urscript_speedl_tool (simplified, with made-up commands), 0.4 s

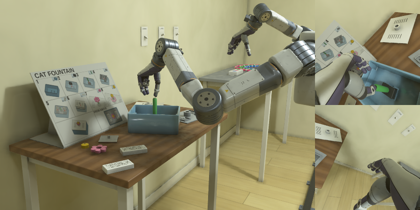R 418 135 1654, 0 100 0, -68 0 73, 96, tips 15 -12 123, 21 106 124, 4 106 125, -13 107 122, -28 104 102. L -28 279 1340, 0 100 0, 73 0 -69, 39, tips 15 -20 124, 23 -74 125, 7 -74 125, -10 -40 64, -21 -39 59. Base. Camera 434, 0 24 97, 100 0 0

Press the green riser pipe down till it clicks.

right: speedl(in_tool([0.000, 0.000, 0.000, 0.00, 0.00, 0.00]), a=5)
right: rq_move(0)
right: set_thumb([0.000, 0.000, 0.000])
right: set_index([0.000, 0.000, 0.000])
right: set_middle([0.000, 0.000, 0.000])
right: set_ring([0.000, 0.000, 0.000])
right: set_little([0.000, 0.000, 0.000])
left: speedl(in_tool([-0.002, -0.002, 0.042, 0.00, 0.00, 0.00]), a=5)
left: rq_move(150)
left: set_thumb([0.000, 0.000, 0.000])
left: set_index([0.000, 0.000, 0.000])
left: set_middle([0.000, 0.000, 0.000])
left: set_ring([0.000, 0.000, 0.003])
left: set_little([0.000, 0.000, 0.000])
set_base([0.000, 0.000, 0.000])
